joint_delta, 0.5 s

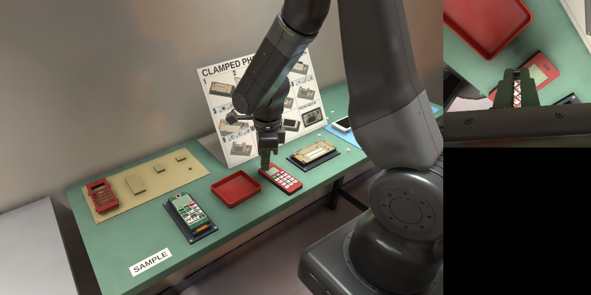R joints -13 36 113 -1 31 -43, 420 14 62, 0 -1 -100, 83 -55 1, 8. Torso joints 462. Base. Camera -87 442 594, 70 -41 -58, -53 -85 -4

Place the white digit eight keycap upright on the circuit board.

R280510474509515434500 B500500500
